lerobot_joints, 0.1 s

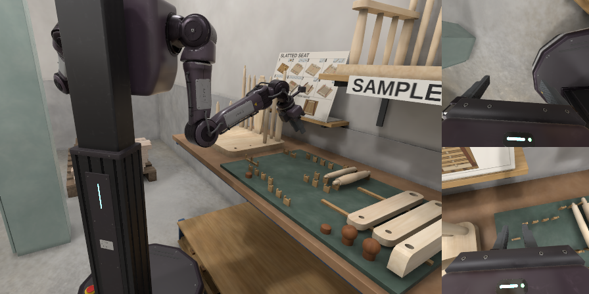R joints -8 1 44 120 19 -79 -7, 342 -586 907, 31 -50 -81, -82 -57 4, 29. L joints 44 43 -124 93 -34 -44 119, 188 270 574, -1 23 -97, -29 -93 -22, 110. Torso joints 741. Base. Camera -720 -475 1162, 93 20 -32, 22 -98 3
{"right_j1.pos": -7.9, "right_j2.pos": 1.2, "right_j3.pos": 44.1, "right_j4.pos": 119.7, "right_j5.pos": 19.2, "right_j6.pos": -79.2, "right_j7.pos": -6.9, "right_grip.pos": 26, "left_j1.pos": 44.2, "left_j2.pos": 42.7, "left_j3.pos": -123.7, "left_j4.pos": 92.8, "left_j5.pos": -33.7, "left_j6.pos": -44.1, "left_j7.pos": 118.9, "left_grip.pos": 100, "t1.pos": 741.1, "forward.pos": 0.0, "left.pos": 0.0, "turn_left.pos": 0.0}

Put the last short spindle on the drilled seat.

{"right_j1.pos": 3.0, "right_j2.pos": 0.9, "right_j3.pos": 58.0, "right_j4.pos": 111.9, "right_j5.pos": 11.7, "right_j6.pos": -83.6, "right_j7.pos": -16.4, "right_grip.pos": 26, "left_j1.pos": 44.1, "left_j2.pos": 42.7, "left_j3.pos": -123.7, "left_j4.pos": 92.8, "left_j5.pos": -33.7, "left_j6.pos": -44.1, "left_j7.pos": 118.9, "left_grip.pos": 100, "t1.pos": 741.1, "forward.pos": 0.0, "left.pos": 0.0, "turn_left.pos": 0.0}
